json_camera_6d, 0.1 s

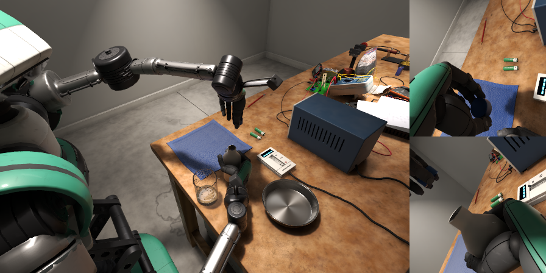R 71 59 727, -51 -48 72, 85 -39 34, 11, tips 16 25 122, 21 55 123, 5 46 122, -12 53 120, -28 67 109. L 100 -51 669, 9 76 65, -19 65 -73, 23, tips 15 -24 125, 21 -63 125, 4 -60 126, -12 -55 122, -27 -58 109. Camera 594, -9 -76 -64
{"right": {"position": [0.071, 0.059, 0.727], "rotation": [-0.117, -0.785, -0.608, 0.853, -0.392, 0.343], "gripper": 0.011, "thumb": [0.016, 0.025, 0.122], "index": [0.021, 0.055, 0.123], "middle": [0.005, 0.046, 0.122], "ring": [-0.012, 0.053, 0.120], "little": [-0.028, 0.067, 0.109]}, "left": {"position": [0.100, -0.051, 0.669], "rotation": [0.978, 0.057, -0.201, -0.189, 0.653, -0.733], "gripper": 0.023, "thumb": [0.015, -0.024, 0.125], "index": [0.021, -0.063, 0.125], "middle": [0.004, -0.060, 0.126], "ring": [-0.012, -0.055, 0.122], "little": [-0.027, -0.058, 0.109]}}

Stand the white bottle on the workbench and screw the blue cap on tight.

{"right": {"position": [0.071, 0.059, 0.727], "rotation": [-0.117, -0.785, -0.608, 0.854, -0.392, 0.343], "gripper": 0.000, "thumb": [0.019, 0.063, 0.107], "index": [0.019, 0.033, 0.114], "middle": [0.005, 0.039, 0.119], "ring": [-0.012, 0.050, 0.119], "little": [-0.028, 0.064, 0.109]}, "left": {"position": [0.078, -0.024, 0.647], "rotation": [0.978, 0.059, -0.200, -0.189, 0.652, -0.735], "gripper": 0.008, "thumb": [0.016, -0.039, 0.121], "index": [0.020, -0.052, 0.122], "middle": [0.004, -0.056, 0.124], "ring": [-0.012, -0.056, 0.122], "little": [-0.027, -0.058, 0.109]}}
